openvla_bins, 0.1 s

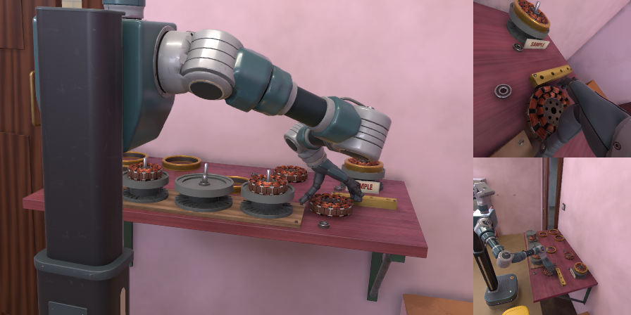R 256 125 1442, -4 97 24, 95 -4 31, 96, tips 15 -34 109, 21 127 109, 4 127 111, -12 128 107, -30 122 87. Base. Camera 478, 4 -97 -24

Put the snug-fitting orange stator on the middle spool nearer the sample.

128 129 128 128 128 128 255 128 128 128 128 127 128 128 128 128 128 128 128 128 128 128 128 128 128
